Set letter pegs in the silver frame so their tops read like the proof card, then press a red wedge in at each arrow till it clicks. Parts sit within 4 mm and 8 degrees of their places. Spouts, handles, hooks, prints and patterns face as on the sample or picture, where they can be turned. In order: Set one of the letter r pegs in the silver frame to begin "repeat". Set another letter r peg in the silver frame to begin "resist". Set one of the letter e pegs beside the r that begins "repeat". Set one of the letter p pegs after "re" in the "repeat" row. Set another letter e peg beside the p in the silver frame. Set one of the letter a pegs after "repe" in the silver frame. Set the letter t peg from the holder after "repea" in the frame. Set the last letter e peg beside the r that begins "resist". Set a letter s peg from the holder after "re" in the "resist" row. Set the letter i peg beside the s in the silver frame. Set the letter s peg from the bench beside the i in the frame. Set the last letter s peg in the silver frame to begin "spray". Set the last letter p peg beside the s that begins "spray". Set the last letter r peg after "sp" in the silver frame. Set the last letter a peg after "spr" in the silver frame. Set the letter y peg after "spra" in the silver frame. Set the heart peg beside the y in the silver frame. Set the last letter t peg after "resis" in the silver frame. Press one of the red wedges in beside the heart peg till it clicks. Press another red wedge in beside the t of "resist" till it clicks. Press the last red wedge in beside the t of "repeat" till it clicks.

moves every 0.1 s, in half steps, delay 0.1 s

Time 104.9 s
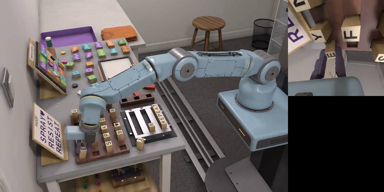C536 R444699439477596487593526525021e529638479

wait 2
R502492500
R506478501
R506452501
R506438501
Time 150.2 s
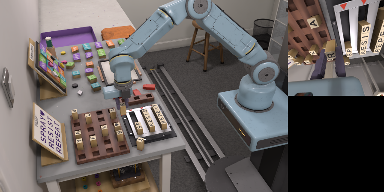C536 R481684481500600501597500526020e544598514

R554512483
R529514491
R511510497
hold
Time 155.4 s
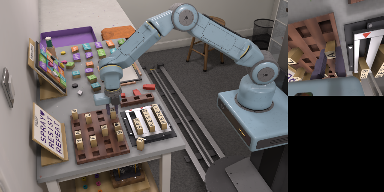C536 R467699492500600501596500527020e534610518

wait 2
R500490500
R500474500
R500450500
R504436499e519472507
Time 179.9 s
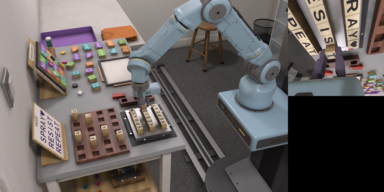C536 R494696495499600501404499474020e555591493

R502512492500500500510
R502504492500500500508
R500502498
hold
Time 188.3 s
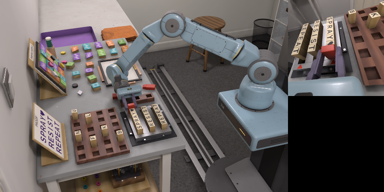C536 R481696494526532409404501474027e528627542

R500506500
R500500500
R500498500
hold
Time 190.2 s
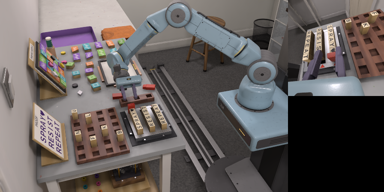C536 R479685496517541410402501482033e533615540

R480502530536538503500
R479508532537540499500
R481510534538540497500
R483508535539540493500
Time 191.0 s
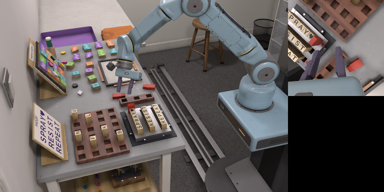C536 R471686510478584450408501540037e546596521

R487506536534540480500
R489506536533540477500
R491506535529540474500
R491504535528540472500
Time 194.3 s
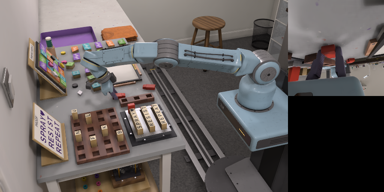C536 R465707535544590504491500600027e520644511

hold
hold
R500486500
R500470500
R503452497500492508500
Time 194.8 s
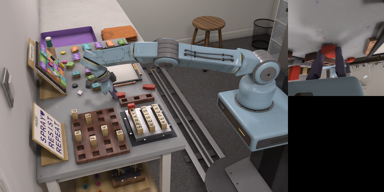C536 R465705535544590504492500600027e520643511

R506444491498482516500
R513452483496472526500
R513472481492464531500e548406442
R514484477489460534500
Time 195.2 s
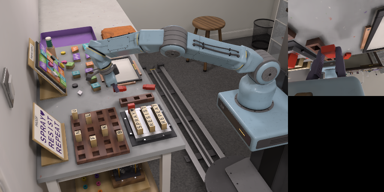C536 R467695532529595507476500597027e525628505

R515486475487458536500
R517486475483458535500
R515488473481458532500
R515488473478458529500
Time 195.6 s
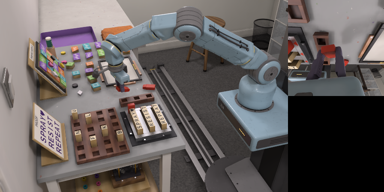C536 R470692527502600501446500584027e537609498

R518486471476458529500
R520486472472458528500
R520486470471458524500
R520486470470458521500
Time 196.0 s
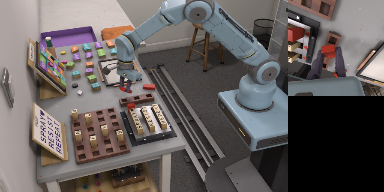C536 R475690520483596479422500563027e546596507

R521484468466458520500
R522484469465456518500
R524484471464456513500
R526484470463456509500
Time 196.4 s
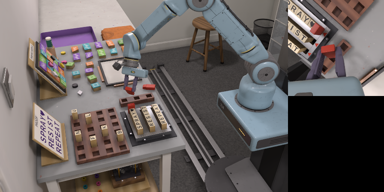C536 R479686513481585451406500535027e550591522

R526484470461458507500
R526484470462458505500
R528484472460456502500
R530488471461456498500
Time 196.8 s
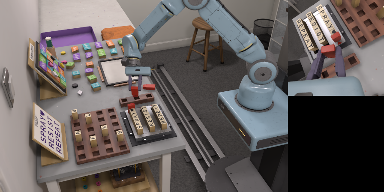C536 R485682506498566425400500503027e548595534

R530496472464458495500
R525516473470468495500
R518538478481480495500
R510544484490490498500
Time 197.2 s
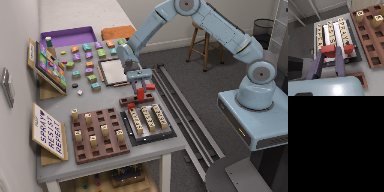C536 R491684501521546414403501477027e542604543

R504536491
R501520496
R500508498
hold
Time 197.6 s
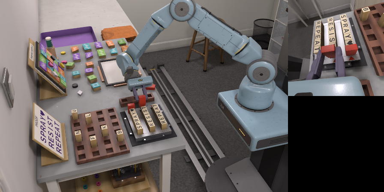C536 R492690499524544413404500474027e538610544

hold
R500508498
R501516494498500500500
R501522494
R500522498
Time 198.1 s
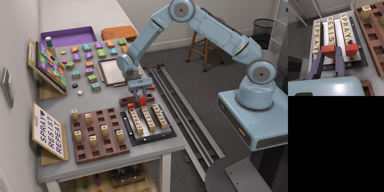C536 R492692498524544413403501474027e537611544

R500520500
R498520500
R498518500
R500518500
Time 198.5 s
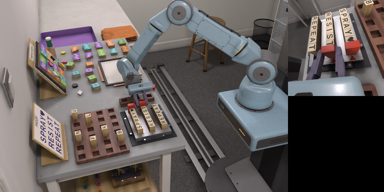C536 R492696498524543413403501474027e535614544

R500524498
R500530498
hold
hold
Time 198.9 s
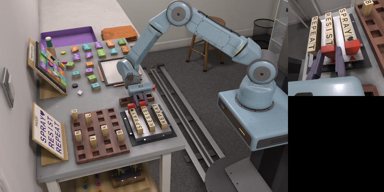C536 R492697498524541412403501474027e534616545

R500522498
R500514500
R500506500
R500500500
R500498500
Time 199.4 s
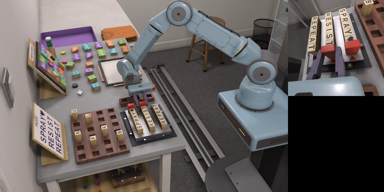C536 R492697498524542412403501474027e535615544

hold
hold
R500500502
R500502502502498500510
R500502502502498500506
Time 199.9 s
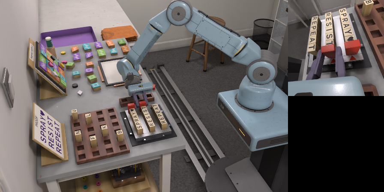C536 R492696498524542413403501474027e535615544

R500502500
hold
hold
hold
R498488500
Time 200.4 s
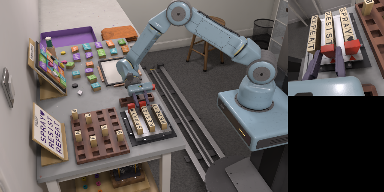C536 R492697498525543413404501473033e535615544

R498474500
R500452502501500502500
R501442504506496501500
R508452517516488504500
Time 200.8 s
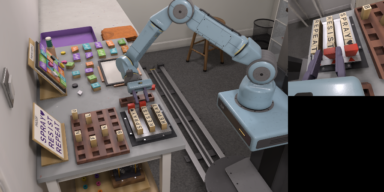C536 R492691498524544413404500473033e537611543

R513476528527480509504
R517494537533472515500
R520504544539468518500
R519510546540468521500
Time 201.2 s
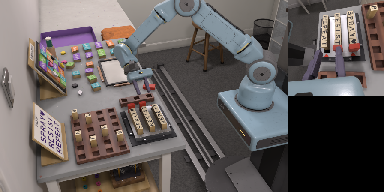C536 R494684504532560427408500460033e542603539

R519510548540466522500
R517508546537466524500
R517508548536466528500
R515508547533468531500
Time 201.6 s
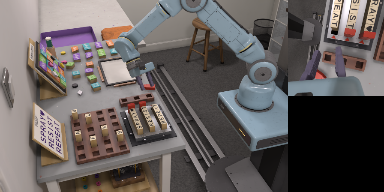C536 R498686514535583456421500439037e547596533

R513506547531468531500
R513504547529468532500
R513504545528468536500
R511504544526468537500
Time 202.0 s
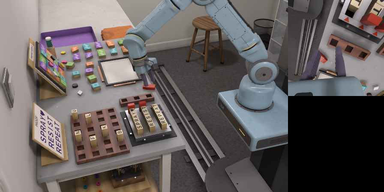C536 R501688524520597485439500421037e555588528

R510504544523466539500
R510502544521468540500
R510502542519468540500
R510506542516468541500
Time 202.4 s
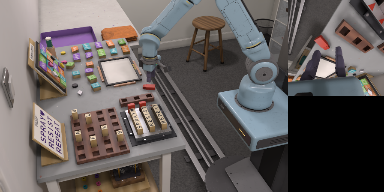C536 R504688534492600503460500408037e565580527

R509512539512468542500
R507528531508474535500
R505544522506482526500
R501546513502490515500
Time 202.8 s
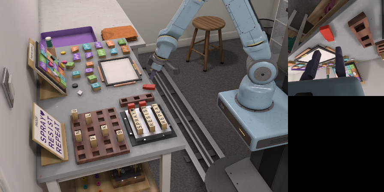C536 R506692542463593507482500402037e571578531

R500532506500496506500
R500516502
hold
hold
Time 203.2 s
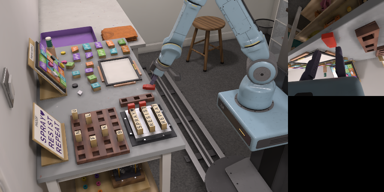C536 R506699544456590506487500401037e566581534

hold
R499510498
R497518497
R498528500
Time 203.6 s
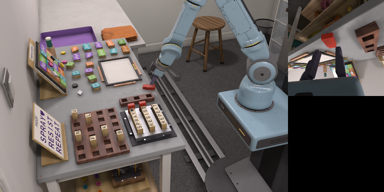C536 R506700543456590506487500401037e565581534

R500532502
R500528502
R501518504
R501510502
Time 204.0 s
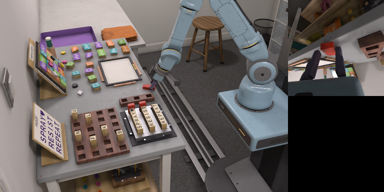C536 R505706544456590506487500401037e559585534

hold
R500500500
R500498500500500500463
R500500500
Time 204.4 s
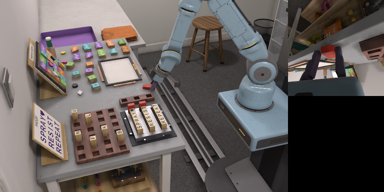C536 R506707544456590506487500401037e558586534

hold
hold
hold
hold
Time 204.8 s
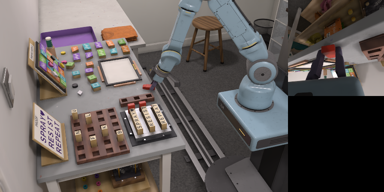C536 R506707544456590506487500401027e558586534

hold
hold
R500488500
R500474500499502498500
R501456496498506491500
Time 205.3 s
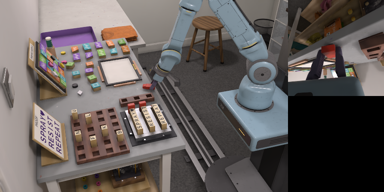C536 R506705544456590506487500401027e559585534

R501446488498512485500
R500452477494520474500
R499470471491528463500
R500482467488532458500
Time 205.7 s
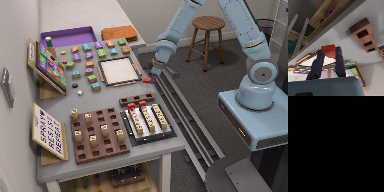C536 R506695541471596507475500403027e566580530

R501486463486532459500e477514494
R501488463481532460500e474520506
R501488463479532460500e469524509
R500486461477532461500
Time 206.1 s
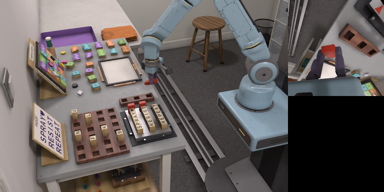C536 R506692533502600499452500412027e563582527

R500484461474532463500
R499486463472532466500
R497486462471532468500
R498486460469532469500
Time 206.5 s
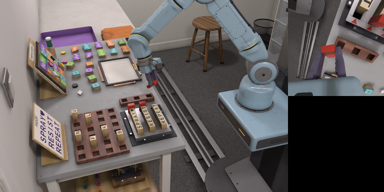C536 R506688524526594477432500426027e556588530

R496484460466532471500
R496482460464532472500
R494482459463532476500
R494482459462532478500
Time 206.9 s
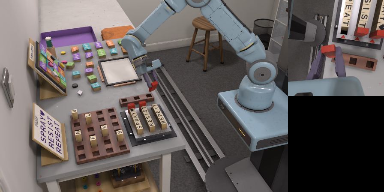C536 R505685516535577447417501445027e550593536

R492482459462532480500
R491488461461530484500
R493500463464528487500
R495522470473520491500
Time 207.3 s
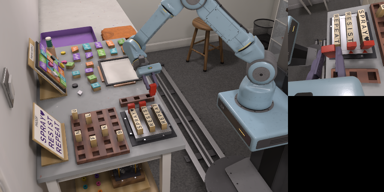C536 R503682507529553421406500466027e548598542

R500542475485512494500
R502542486494506499500
R502530492
R500516498500500500500
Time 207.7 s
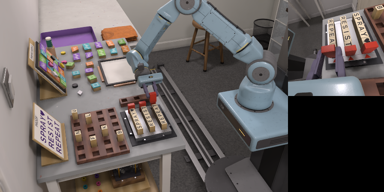C536 R503689502524544413404500474027e543604545

hold
hold
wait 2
R503508497
R504516493
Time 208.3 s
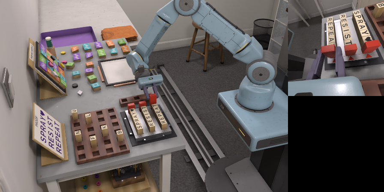C536 R503690502524544413404501473027e542605545

R503520495
R502520499
R500520500
R500520500
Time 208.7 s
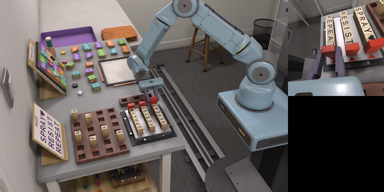C536 R504694501524544413404500474027e541607545

R500518498
R500518498502500500500
R500524498
R500530498
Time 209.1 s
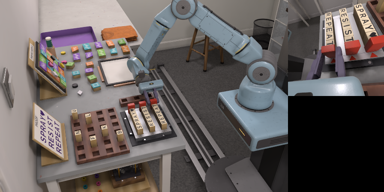C536 R504696501524543413404501474027e539609545

hold
hold
R500520498
R500512498
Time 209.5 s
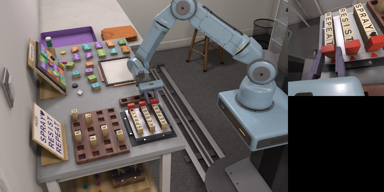C536 R504696501524542413404502474027e539610546

R500504498
R500498500
R500496500
hold
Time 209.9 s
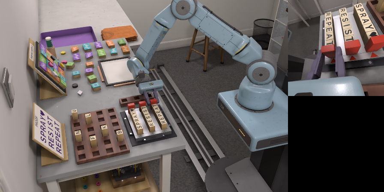C536 R504696501524543413404501474027e539609545

hold
hold
R500502500
R500502500501500502510
R500502500501500502506
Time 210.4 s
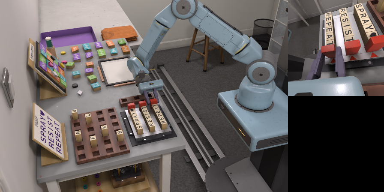C536 R504696501524544413404501474027e539608545

hold
hold
hold
hold
R500490500
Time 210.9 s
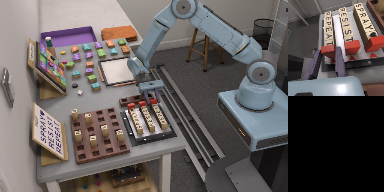C536 R504696501524544414404500474033e540608545

R498474500
R496456499506500501500
R497448497514500503500
R498456493529500507500
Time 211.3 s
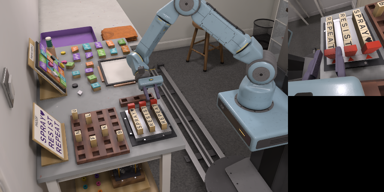C536 R503690501523547415403500474033e542604543

R498472493543500511500
R496482493548500512500
R496486493548500512500
R495486495548500512500
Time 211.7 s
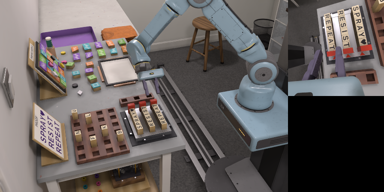C536 R502684499518573434403501474033e551592531

R495484495550500513500
R497484495550500513500
R497484497548500512500
R495482497550500515500
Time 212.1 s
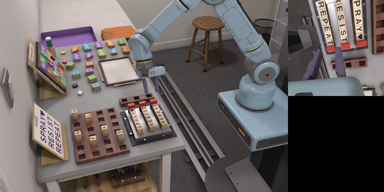C536 R501680498510593465403501474033e560584516

R495482497546500514500
R495484497539500510500
R497488497529500507500
R499494498516500504500
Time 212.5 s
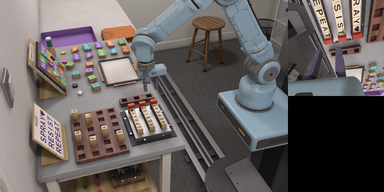C536 R500676498502600496403500474033e567580504

hold
hold
hold
hold
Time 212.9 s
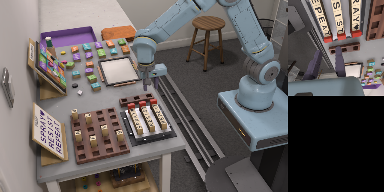C536 R500676498500600500403500474033e568580501

hold
hold
hold
hold
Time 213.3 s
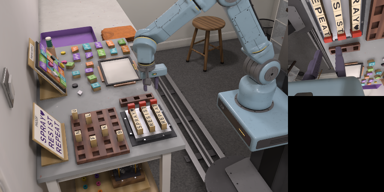C536 R500676498500600500403500474033e568580501

hold
hold
hold
hold
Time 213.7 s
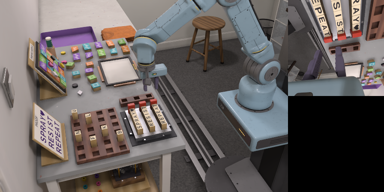C536 R500676498501600500403500474033e568580501

done
